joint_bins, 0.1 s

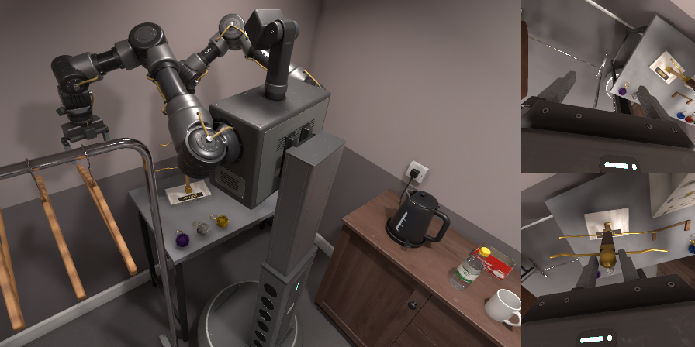R joints 117 -3 -132 96 -44 23 -154, 512 -43 337, -1 0 -100, -30 -95 0, 37. L joints 118 -21 120 100 67 22 -167, 536 337 411, 0 0 -100, 0 -100 0, 110. Torso joints 903. Base. Camera -407 685 1038, 45 -66 -60, -77 -63 10

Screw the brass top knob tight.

128 128 128 128 128 128 128 0 128 128 128 128 128 128 128 255 128 128 128 128
